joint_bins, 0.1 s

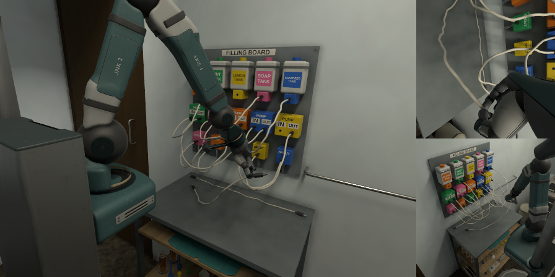R joints 34 11 138 -4 -63, 402 -260 260, -10 -58 -81, 93 23 -28, 0, tips 18 36 106, 19 51 108, 7 44 67. Torso joints 803. Base. Camera -251 -489 591, 82 50 -28, 53 -85 3

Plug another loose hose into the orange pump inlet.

121 115 130 139 119 0 128 129 128 128 128 128 128 128 128 128 128 128 128
